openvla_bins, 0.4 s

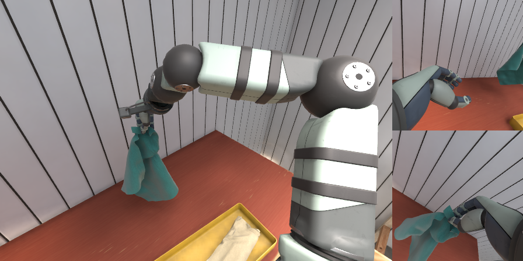R -142 -3 512, -18 79 59, -50 -59 63, 0, tips 17 35 103, 19 47 105, 6 46 105, -11 41 102. L -422 381 317, 64 -3 77, 66 53 -53, 36, tips 13 -15 104, 18 -64 106, 3 -63 105, -11 -64 102. Base. Head -42 34. Camera 1554, 0 -83 -56

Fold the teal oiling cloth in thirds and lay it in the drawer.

95 146 97 127 115 122 0 128 128 128 128 128 128 128 128 128 128 128 128 132 139 132 131 134 112 114 128 128 128 128 128 128 128 128 128 128 128 128 128 128 128 128 128
